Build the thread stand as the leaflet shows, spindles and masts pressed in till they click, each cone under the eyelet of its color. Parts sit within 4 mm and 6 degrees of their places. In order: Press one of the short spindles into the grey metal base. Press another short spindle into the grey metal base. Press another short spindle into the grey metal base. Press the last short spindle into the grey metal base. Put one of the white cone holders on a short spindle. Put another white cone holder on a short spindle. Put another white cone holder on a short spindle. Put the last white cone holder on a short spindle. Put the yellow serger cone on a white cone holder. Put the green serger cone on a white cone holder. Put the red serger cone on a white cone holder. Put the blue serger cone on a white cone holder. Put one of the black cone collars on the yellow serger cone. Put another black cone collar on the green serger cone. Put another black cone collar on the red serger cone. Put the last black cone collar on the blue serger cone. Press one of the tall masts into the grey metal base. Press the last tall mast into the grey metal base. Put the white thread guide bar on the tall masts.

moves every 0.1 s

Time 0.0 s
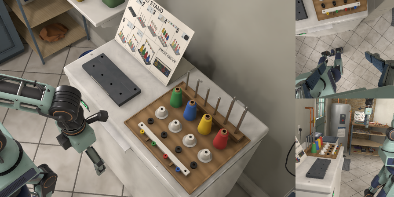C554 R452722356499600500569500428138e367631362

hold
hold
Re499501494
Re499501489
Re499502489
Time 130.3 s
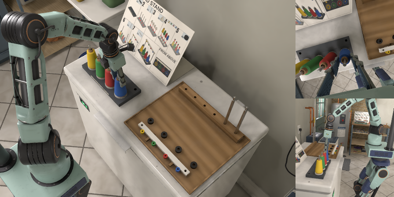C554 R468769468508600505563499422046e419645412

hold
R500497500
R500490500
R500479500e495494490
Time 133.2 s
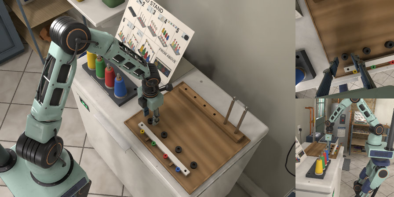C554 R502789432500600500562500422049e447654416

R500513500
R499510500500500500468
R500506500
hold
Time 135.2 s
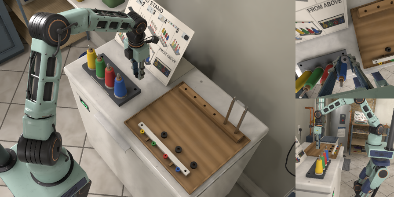C554 R488765476500600499562499422027e430655424

R468484540
R465484537
R463484534
R459484532e480504507
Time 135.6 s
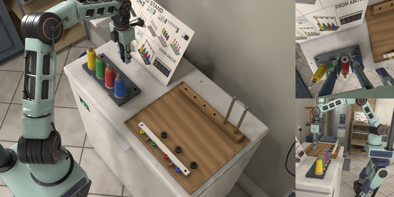C554 R473757492501600499562499422027e423657427

R457484529e479504506
R456484525
R455484522
R453484520
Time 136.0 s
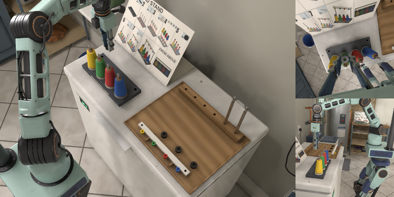C554 R454750504501600499562499422027e415659429

R453485518
R459493513
R467502510
R480512505
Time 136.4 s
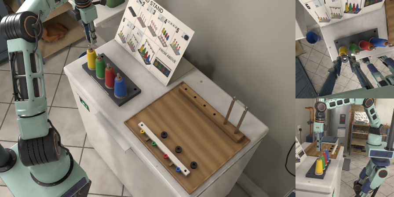C554 R436747510501600499562499422027e408660429

R491517503
R498514501
R500508500
hold
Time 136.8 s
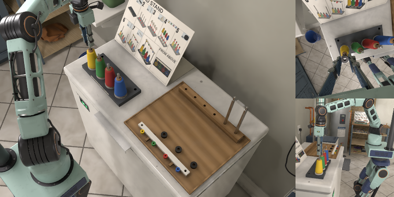C554 R434753511500600499562499422027e407661430

R500501500
hold
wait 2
R501501501
R501502501
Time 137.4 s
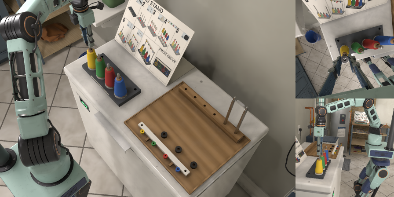C554 R434753511500600499562499422027e407661430

R500503501
R500504500
R500505500
R500505500
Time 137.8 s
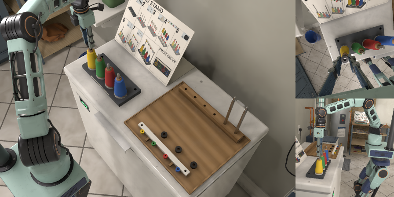C554 R434755511500600499562499422027e407662431

R500507500
R500509500
R500511500
R500512500
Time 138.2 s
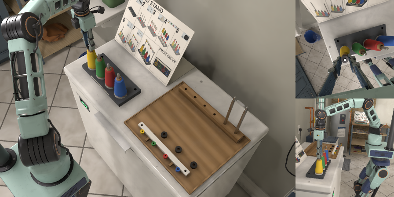C554 R434759511500600499562499422027e407663432

R500510500e496504503
R500507500
hold
hold
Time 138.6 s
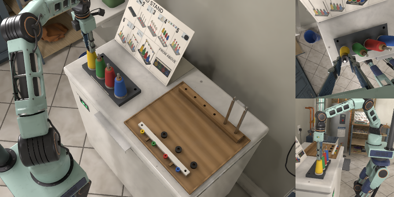C554 R434762511500600500562499422027e406664433

R500501500500500500517
R500500500
hold
R500498500
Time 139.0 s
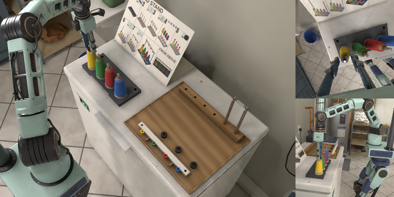C554 R434762511500600499562499422044e406664433

R500490500
R500480500
R503471498
R509469493
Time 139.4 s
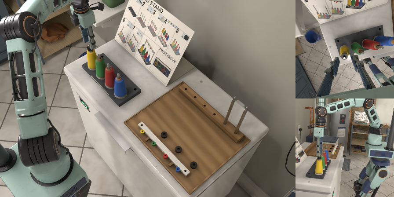C554 R435752510501600500562499422044e406661431

R520476486
R530489479
R538501473
R540508470
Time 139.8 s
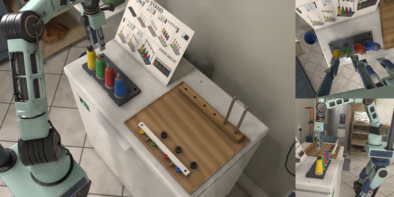C554 R448749500500600500562500422044e411655425

R540511468e511491490
R539511467499500500506
R538511466
R539511465500500499500
